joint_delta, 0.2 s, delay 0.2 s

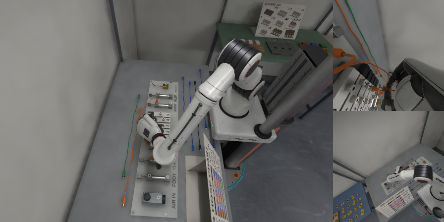R joints -44 39 106 -89 97 51, 504 126 127, -25 -79 -56, 94 -33 4, 0, tips 24 49 155, 26 77 156, 9 65 89, -14 60 80, -31 60 72. Torso joints 558. Base. Camera 460 617 903, -2 -60 -80, -100 -5 6

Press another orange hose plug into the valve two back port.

R498545487494501519500t502515493i502486492m500500500r500500500l501499501 B500500500
